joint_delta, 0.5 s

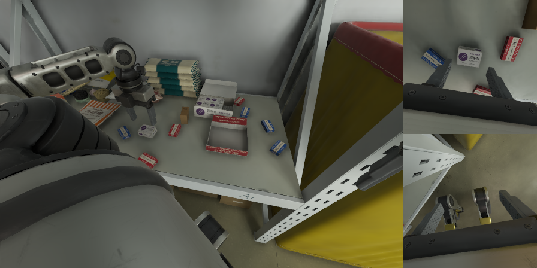R joints 109 33 -83 117 -67 98 -94, 330 -87 728, 0 0 -100, 0 -100 0, 110. L joints 104 117 -101 122 86 -95 34, 225 487 586, 0 0 -100, 48 -88 0, 69. Torso joints 48. Base. Head 47 46. Camera 95 59 923, 48 51 -72, 73 -69 0

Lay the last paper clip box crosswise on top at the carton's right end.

L468497427488459593530500 B500500500
